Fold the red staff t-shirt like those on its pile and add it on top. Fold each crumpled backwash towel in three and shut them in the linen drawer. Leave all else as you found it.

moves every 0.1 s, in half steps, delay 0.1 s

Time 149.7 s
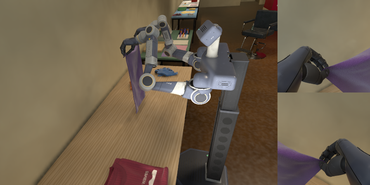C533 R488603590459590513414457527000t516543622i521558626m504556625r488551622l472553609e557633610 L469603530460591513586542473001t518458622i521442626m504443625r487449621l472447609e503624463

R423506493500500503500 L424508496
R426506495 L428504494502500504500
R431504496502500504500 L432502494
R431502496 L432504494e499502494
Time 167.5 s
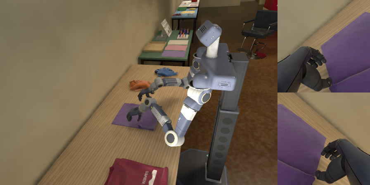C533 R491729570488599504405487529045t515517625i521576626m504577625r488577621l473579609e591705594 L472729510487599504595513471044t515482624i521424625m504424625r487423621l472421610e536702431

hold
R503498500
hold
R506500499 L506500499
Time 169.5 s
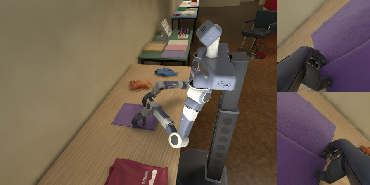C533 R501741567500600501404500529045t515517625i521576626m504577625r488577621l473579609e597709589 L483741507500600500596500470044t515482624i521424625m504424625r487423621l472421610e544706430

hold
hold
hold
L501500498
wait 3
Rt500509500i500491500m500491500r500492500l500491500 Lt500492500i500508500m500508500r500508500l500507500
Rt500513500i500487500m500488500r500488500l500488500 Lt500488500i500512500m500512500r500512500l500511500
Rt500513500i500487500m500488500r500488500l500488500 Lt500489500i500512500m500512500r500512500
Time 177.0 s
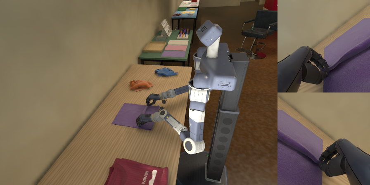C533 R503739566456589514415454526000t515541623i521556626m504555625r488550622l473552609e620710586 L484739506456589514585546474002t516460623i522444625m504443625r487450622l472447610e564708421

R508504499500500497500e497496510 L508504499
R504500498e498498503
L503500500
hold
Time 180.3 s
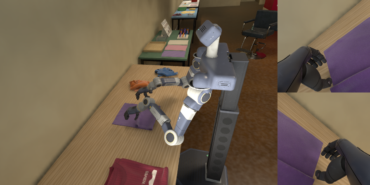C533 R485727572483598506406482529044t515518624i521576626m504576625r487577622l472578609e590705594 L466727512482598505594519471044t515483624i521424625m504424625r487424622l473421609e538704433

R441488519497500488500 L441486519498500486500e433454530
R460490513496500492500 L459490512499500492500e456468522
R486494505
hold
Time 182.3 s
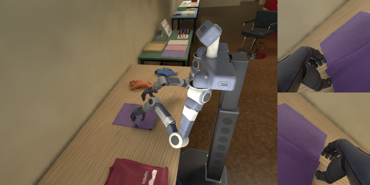C533 R502728567490599503405489529044t515518624i521576626m504576625r487577622l472578609e596707592 L483728506490599504595511471044t515483624i521424625m504424625r487424622l473421609e544707430

R567508480e561520465 L568508479e564518488
R552514484e552510477 L553514482
R538522489500500500500e542500494 L537522487499500502500
R532526491502500501500e536492512 L530526490
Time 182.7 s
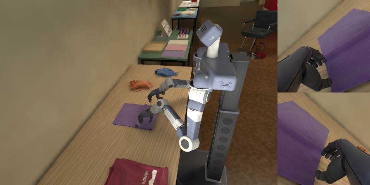C533 R515730563489599503405489529044t515518624i521576626m504576625r487577622l472578609e610712585 L496730502489599504595511471044t515483624i521424625m504424625r487424622l473421609e559711427

R532528491 L532526491
R533526489 L533526489500500500500
R532524491500500500500 L530526490502500501500
R520522493 L520522493
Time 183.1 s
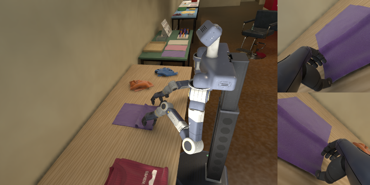C533 R521736561489599504405488529044t515518624i521576626m504576625r487577622l472578609e618709589 L502736500488599503595512471044t515483624i521424625m504424625r487424622l473421609e562708420

R507520498 L508520499
R500520500 L502520501
R500518500 L500518500
R503514500 L501514498
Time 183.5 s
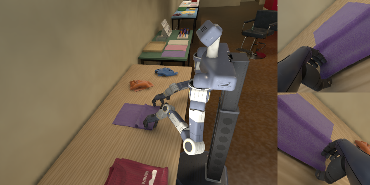C533 R523741560489599504405488529044t515518624i521576626m504576625r487577622l472578609e620707592 L504741500488599504595512471044t515483624i521424625m504424625r487424622l473421609e563706417

R503510500 L503508500
R503508500 L503506500
R503508500 L501508498
R501508498 L501508498
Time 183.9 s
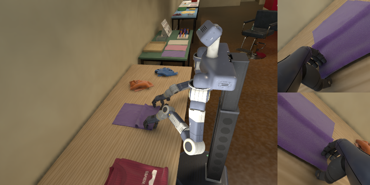C533 R523743560489599504405488529044t515518624i521576626m504576625r487577622l472578609e620707593 L504743500488599504595512471044t515483624i521424625m504424625r487424622l473421609e563706417

R500510500 L501510498
hold
Ri501500500
hold
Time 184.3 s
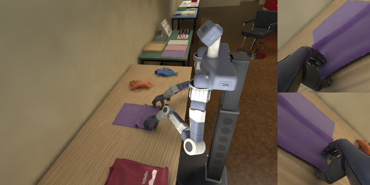C533 R523743560489599503405488529044t515518624i521576626m504576625r487577622l472578609e620707593 L504743500488599504595512471043t515482624i521424625m504423625r487424622l473421609e563706416

Rm501500500 Lt500501501i499500500m500501500
Rt500503501i500495500m500496500r500495500l500496500 Lt500497501i500504500m500504500r500504500l500504500
Rt500511501i500487500m500488500r500488500l500488500 L497510500t500489500i500512500m500512500r500512500l500512500
R496510502t500511500m500488500r500488500l500488500 L494510501t500489500i500512500m500512500r500512500l500512500
R492510504t501513500i500493500m500492500r500494500l501495500 L492512501t500487500i500511500m500511500r500507500l500510500
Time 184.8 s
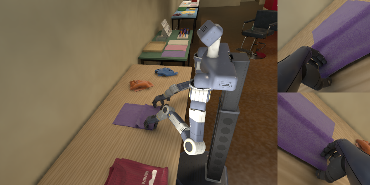C533 R523743560489599503405488529035t514520625i521569626m504570626r487569622l472571609e620707593 L504743500489599504595512471035t515480625i521430626m504430626r487431622l472428609e563706417

R491510506t501508499i500495499m500495499r500496500l501496500 L490510503t501493498i500503499m500501499r500505500
R492510504t501506500m500497500 L492510501t501487497i500507498m500503499r500505500l500505500
R494508505t501505498i500496499m500499500r500493500l500492500 L494510501t502483494i499509497m500505498r500506500l500505500
R495508504t501512497i499494499m500498500r500494500 L494506501t501486496m500504500
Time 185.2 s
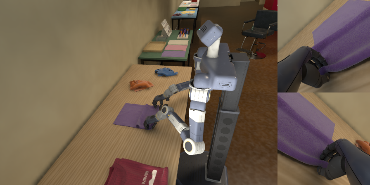C533 R521743560489599503405488529019t515528625i521562625m504562625r487563622l473565609e619707592 L503744501488599504595513471014t516467623i521438624m504437623r487438622l472437609e562706417

R492508504t501517494i499491498m500497499r500494500l500495500 L494506501
R495506504 L494506501
R498506503t501510497l500498500 L496506499t501491497i500505499r500501500l500501500
R498506503t501507498i500496499 Lt501490497m500501500
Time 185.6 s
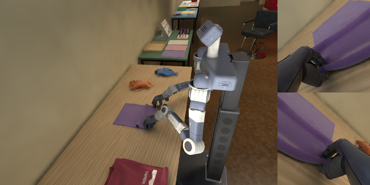C533 R520744561488599503405488529008t515536623i521557624m504559623r487557622l473559609e619708591 L501744501488599504595513471008t516464622i520441624m504440623r487441622l472440609e562707418

Rt501505499i500497500m500500501r500499500 L498508499i500506499m500502500r500502500
Rt500503499i500499500l500499500 Ll500501500
Rt500502500r500499500 Lt500492498i500505499
Rt500503499r500499500l500499500 Lt501491498r500501500l500502500
Rt501509497i500496499m500499500 L497508500t501487496i500506498m500503500r500501500
R498506503t501516495i500493498m500497500 Li500507498
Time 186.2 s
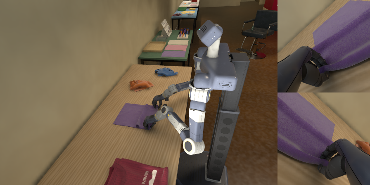C533 R520744561488599504405488529009t515534624i521557624m504558624r487555622l472557609e618708591 L501744501488599504595513471008t516464623i521442624m504441623r487443622l472442609e562707418

L497508500t501486495m500503500r500502500
R498506503r500499500
Rt501516495i499492498m500497500r500498500l500499500 Li500507498m500503500l500501500
Rl500498500 L498508499t501485495
Rm500497499 Li499508497
Rt501517494i500491497m500496499r500498500l500498500 Lm500504499r500501500
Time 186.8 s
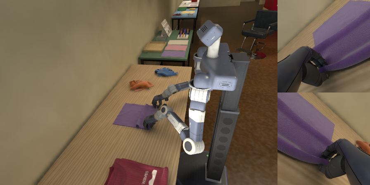C533 R519744561488599504405487529006t516535624i521556625m504556624r487553622l472555609e618708591 L501743501488599504595513471007t516464623i521443625m504442624r487445622l472443609e562707419

Ll500501500
hold
Ri499491497l500499500
R497498500t501518494 L496498499
R493480502500500497500 L493482500498500496500
R489466504498500496500i499490497m500496499r500499500 L490468503498500496500e501512526
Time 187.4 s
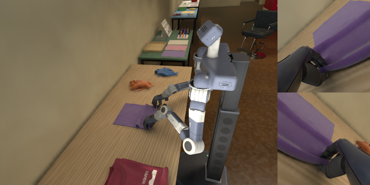C533 R519743561488599504405488529005t516536624i521555625m504556624r487551622l472553609e618708591 L500743501488599504595513471007t516464623i520442625m503442624r487445622l472444609e562707419

R490460503498500496500l500499500e483514472 L490460503498500496500t501485495
R486458505500500497500t502518493i500489496e477518463 L486456505500500497500r500501500
R480456507500500497500i500489496m501495498r500499500e464520461 L479454504498500496500
R476456509499500494500l500499500e451512476 L475456507499500494500i500509498
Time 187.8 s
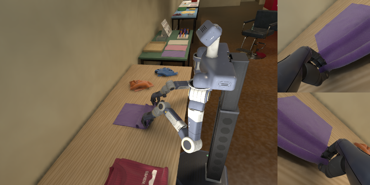C533 R516735563491600503405491529005t515536624i520555626m504556625r487551622l472553609e614712585 L497735502491600503595510470006t516463623i520442625m503442625r487445622l472444609e562710425

R476458509499500494500 L472458507499500494500i500509497
R473462510498500496500 L472462507498500496500r500501499
R473466510500502497500 L474468508t501484495i500510497m501505499r500502499l500501500
R476470509500500497500 L472472507500498497500t501484494i500509497
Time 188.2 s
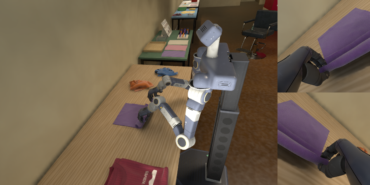C533 R510726564495600501404495529004t516536624i521555626m504555625r487550622l472552609e602712585 L492726503495600501595505470006t516464623i521443625m503442625r487446622l472444609e553711432

R476472509500500497500 L474472505
R473474510500500497500 L475472507500500497500t501483494i499510497m500505498l501501500
R474474508498500496500 L475474507500500497500
R482480507t501519493 L481480506500500497500
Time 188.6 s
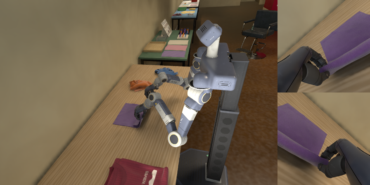C533 R504720566498600501404498529004t516536624i521555626m504555625r487550622l472552609e592707592 L486720505498600501596503471006t516464624i521443625m504442625r487447621l472445609e541706434

Lt501482493i500510496m500506498r501502500l500501500
hold
hold
R503498500i499489496 Lm501505498r500501500
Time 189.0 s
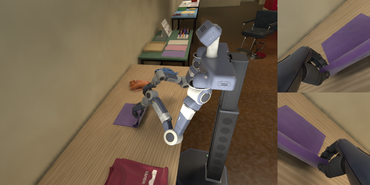C533 R502718567499600500404499529004t516536624i521555626m504555625r487550622l472552609e588704594 L483718506499600501596501471006t516464624i521444625m503443625r488448622l473446609e537704434

hold
hold
hold
R503498500
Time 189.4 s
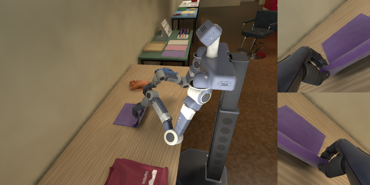C533 R502718567499600500404499529004t516536624i521555626m504555625r487550622l472552609e588704594 L483718506499600501596501471006t516464624i522443625m504443625r488448622l472447609e537704434

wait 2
R500496500 L500498500
R488490503500500497500 L488492503498500499500
R476486509 L475484507
R470482510500500497500r500499500 L468480509500500497500
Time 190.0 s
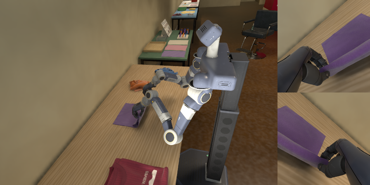C533 R501717568500600500404499530004t516536624i521555626m504555625r487550622l472552609e586703594 L482717506499600500596501471006t516464624i522443625m504443625r488448622l473447609e535703435

R470480510500500497500 L468480509501500496500
R470480510500500497500 L471480509500500497500
R470482510498500496500 L470482510500500497500
R464490511 L464490511498500496500e464472511
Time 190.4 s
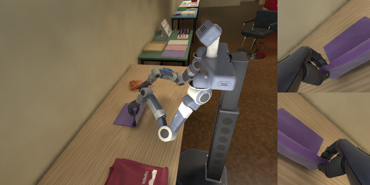C533 R494713570502600500404502529004t516536624i521555626m504555625r487549622l472552609e578698597 L475713509502600500596498471006t516464624i522444625m504443625r488448622l473447609e528698437

R459498512500500497500 L459498512498500496500e467472511
R458502513498500496500 L456502512500500497500
R456502515498500496500 L456502512500500497500
R458502513e468472503 L458502513500500497500
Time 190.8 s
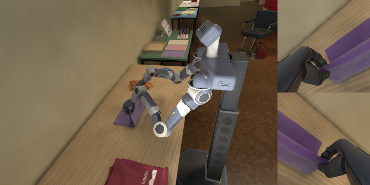C533 R485712573505600498405506529004t516536624i521555626m505555625r487549622l472552609e571693598 L466712511505600499595495471006t516464624i522444625m504443625r488448622l473447609e521692440

R458502513500500497500 L458502513500500497500
R460508513500500497500 L462508511498500496500
R464516511500500497500 L464516511
R467520511498500496500 L466520509500500497500
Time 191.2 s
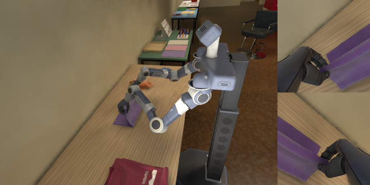C533 R475713576508600498405509529004t516536624i521555626m505555624r487549622l472552609e564688598 L456714514509600497595491471006t516464624i522444625m504443625r488448622l473447609e516688445

R467520511 L466520509500500497500
R466520512500500497500 L467520511500500497500
R467522511500500497500 L467520511500500497500
R467526511498502496500 L466526509498500496500
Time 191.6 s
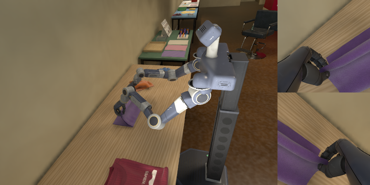C533 R467718578512599497405512529004t516536624i521555625m505555624r487549622l472552609e559685595 L448718517511599497595488471006t516464624i522444625m504443625r488449622l473447609e513685450

R467532511498502496500 L466532509498500496500
R467536511498500496500 L468538509498500496500
R469538512500500497500 L468538509500500497500
R476540509500500497500 L474538508501500496500
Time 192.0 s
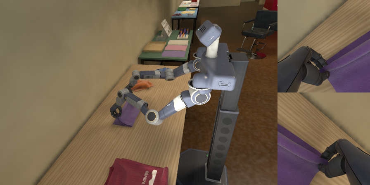C533 R459725580515599495406516529004t516536624i521555625m505555624r487549622l472552609e553681591 L440726519515599495594484471006t516465624i522444625m504443625r488449622l473447609e511681456

R481542506498500496500 L481542506498500496500
R484544505499500494500 L482544504498500496500
R485540506 L485540504
R492522504500500500500 L492522501498500499500
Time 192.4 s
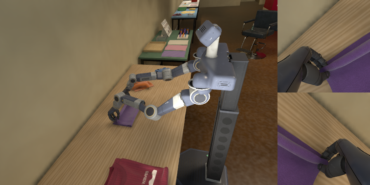C533 R454735582520598494407521529004t516536624i521555625m505555624r487549622l472552609e548678585 L435735521519598494593480471006t516465624i522444625m504444625r488449622l473447609e510678464

R500506500500500500500 L501506498500500500500
hold
hold
hold
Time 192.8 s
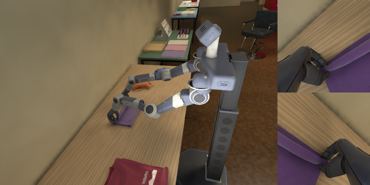C533 R453738582520598494407521529004t516536624i521555625m505555624r487549622l472552609e546677582 L434739521520598494593479471006t516465624i522444625m504444625r488449622l473447609e510678467

hold
R504498501
R506498499 L506498499
L507496498
hold
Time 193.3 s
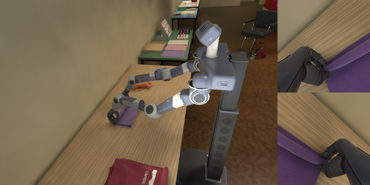C533 R453738582520598494407521529004t516536624i521555625m505555624r487549622l472552609e546677583 L434739521520598494593479471006t516465624i522444625m504444625r488449622l473447609e510678467

hold
hold
R502496501t501516494i499492497m500498499r500503500l500502500 L500498500t500484495i499507498m500502499r500498500l499498500
R499496502t500503498i500504500m499507501r500508500l498511501 L497498500t499497498i499496500m500494500r500490501l498489501
R499496502t499487500i500517500m499518501r500519501l499520501 L497496500t499512500i499484501m500485501r500479501l499481501
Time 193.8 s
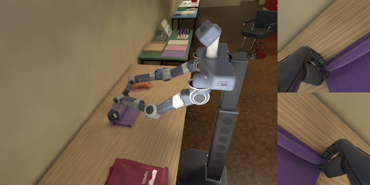C533 R453738583520598494407521529004t516536624i521555625m504555624r487549622l472552609e546677583 L434738521520598494593479471006t516465624i522444625m504443625r488448622l472446609e510678467

R499496502t499482500i500519500m500516501r500522500l500522500 L497496500t499518500i500481500m500485500r500482500l500481500
R497498500t499480500i500519499m500516500r501516499l501514499 L497496500t499520500i500482499m500485500r500490499
R498498499t500490500i500509500m500508500r500510499l501509499 L499496502t499511500i500492500m500492500r500492499l501491499
R500496500t500497500i500503500m500504500r500506500l501505499 L499496502t500503500i500498500m500496500
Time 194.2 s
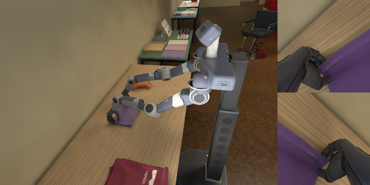C533 R451738583520598494407521529038t515520624i521574625m504572625r487571622l471574610e545675581 L433738521520598494593479471038t515480624i521426625m504427625r487429622l471426610e509676468

R499496502 L497498500
R497496500i500499500r500502500l501501500 L497498500
R497496500 L499498502
R500498500 L499496502
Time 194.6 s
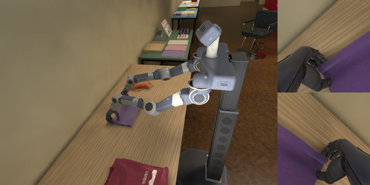C533 R450738584520598494407521529045t515517624i521577625m504576625r487577622l472579609e543673580 L431738522520598494593479471045t515483624i521423625m504423625r487424622l472421609e509675470

R500498500 L498496499
R499496502 L498496499
R499494502 L500496500
L502496501
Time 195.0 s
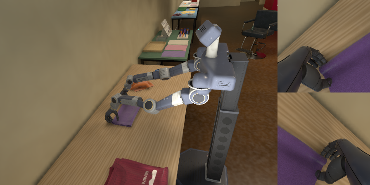C533 R449738584520598494407521529044t515517624i521576625m504576625r487577622l473579609e542671578 L430738522520598494593479471044t515483624i521423625m504423625r487423622l472421609e509673472

R504498498
hold
hold
hold
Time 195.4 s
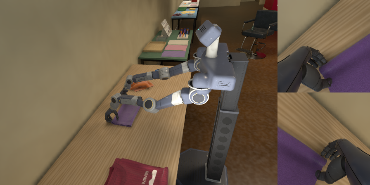C533 R448738584520598494407521529044t515517624i521576625m504576625r487577622l473579609e541671577 L429738523520598494593479471044t515483624i521423625m504423625r487423622l472421609e509672473

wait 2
R508496499
hold
L507496498
hold
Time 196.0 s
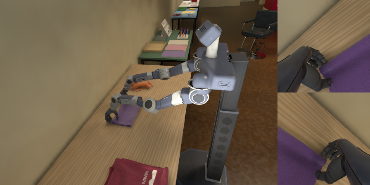C533 R449737584520598494407521529044t515517624i521576625m504576625r487577622l473579609e541671578 L429738523520598494593479471044t515483624i521423625m504423625r487423622l472421609e508672473

hold
R503486500502500507500 L501488498502500507500
R503474500504500515500 L502474501504500515500e500516463
R503470500504500518500 L503470500504500518500
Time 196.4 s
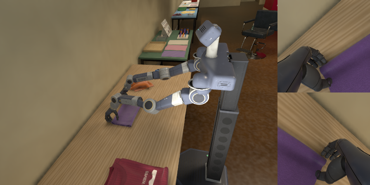C533 R448737584518598495406519529044t515517624i521576625m504576625r487577622l473579609e543673580 L429737523518598495594482471044t515483624i521423625m504423625r487423622l472421609e509674471

R502470497505500516500e524516528 L504470501505500516500
R501472498507500518500e521514526 L502472501505500516500
R504472501505500516500e522516524 L504472501505500516500
R528466503502500514500e537524535 L525466496505500514500
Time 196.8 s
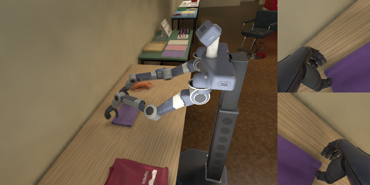C533 R448730584504600499405505530044t515517624i521576625m504576625r487577622l473579609e549678587 L429730523504600498595495470044t515483624i521423625m504423625r487423622l472421609e509678462

R552458507502500511500 L547458490504500511500
R566456509503500510500 L558454489503500510500
R564456511502500507500 L558456489502500507500
R562456511502500507500 L556458489502500507500
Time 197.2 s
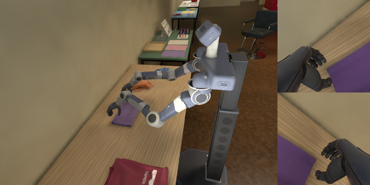C533 R456722585495600501405495530044t515517624i521576625m504576625r487577622l473579609e560685596 L436722522495600502595506471044t515483624i521423625m504423625r487423622l472421609e513685452

R562458511502500507500 L556460489502500507500
R563458509502500507500 L556458489502500507500e513512472
R558460509502500507500 L553460489502500507500
R538476506 L533476492
